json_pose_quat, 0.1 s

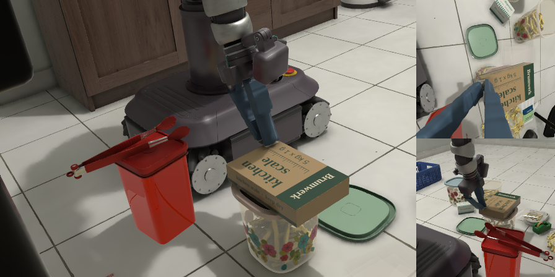R 150 397 230, 0 37 -93, 1 93 37, 8. Camera 682 1048 729, -44 -75 -50, -81 57 -13
{"arm": {"position": [0.150, 0.397, 0.230], "rotation": [0.001, 0.003, 0.982, 0.191], "gripper": 0.008}}

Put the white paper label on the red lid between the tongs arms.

{"arm": {"position": [0.150, 0.398, 0.230], "gripper": 0.009}}
